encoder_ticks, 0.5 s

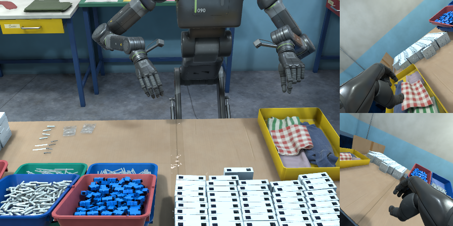R joints 1 52 -9 124 41 -43 28, 448 -240 146, 31 32 -90, 91 16 38, 32, tips 15 23 124, 21 70 125, 4 71 125, -13 71 122, -28 73 109. L joints 24 37 -24 121 9 -69 39, 524 221 187, 43 -1 -90, -90 1 -43, 21, tips 15 -22 124, 15 -72 126, 6 -44 74, -10 -40 66, -22 -39 60. Torso joints 299. Base. Camera 1644 -239 808, -85 3 -53, 4 100 -1
2058,2635,1940,3458,2514,1560,2369,32,15,23,124,21,70,125,4,71,125,-13,71,122,-28,73,109,2316,2464,1770,3426,2156,1265,2493,21,15,-22,124,15,-72,126,6,-44,74,-10,-40,66,-22,-39,60,299,0,0,2048

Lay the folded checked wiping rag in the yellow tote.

2065,2640,1944,3466,2519,1548,2375,67,15,4,124,21,90,125,4,90,125,-13,89,122,-28,92,108,2314,2468,1775,3447,2165,1253,2494,47,15,-2,124,15,-91,126,6,-44,74,-10,-40,66,-21,-39,60,299,0,0,2048
